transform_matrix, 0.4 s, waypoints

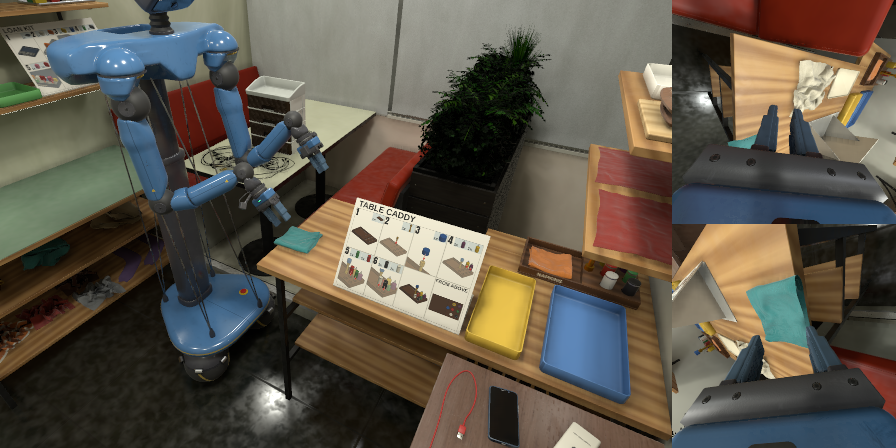R 480 4 75, 66 7 -75, -75 8 -66, 60. L 503 269 185, 62 0 -79, 79 0 62, 20. Base. Camera 1256 -1006 915, -39 73 -56, 87 49 2
right matrix: -0.009 -0.751 0.661 0.480 -0.994 0.077 0.074 0.004 -0.107 -0.656 -0.747 0.075; gripper: 0.060
left matrix: -0.002 0.788 0.615 0.503 1.000 0.004 -0.002 0.269 -0.004 0.615 -0.788 0.185; gripper: 0.020
base: 0.000 0.000 0.000

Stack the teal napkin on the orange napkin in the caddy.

right matrix: 0.164 -0.700 0.695 0.466 -0.986 -0.112 0.120 0.003 -0.006 -0.706 -0.709 0.060
left matrix: -0.002 0.785 0.620 0.502 1.000 0.000 0.003 0.270 0.002 0.620 -0.785 0.185
